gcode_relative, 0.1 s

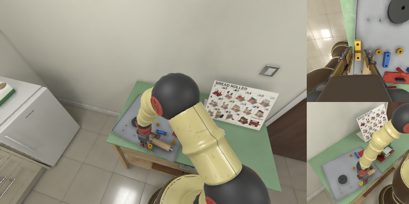R 416 214 75, 0 0 -100, 92 -40 0, 36. Base. Camera 52 190 974, 62 -4 -79, -6 -100 0

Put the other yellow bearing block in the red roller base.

G91 G1 X0.6 Y0.2 Z-7.0
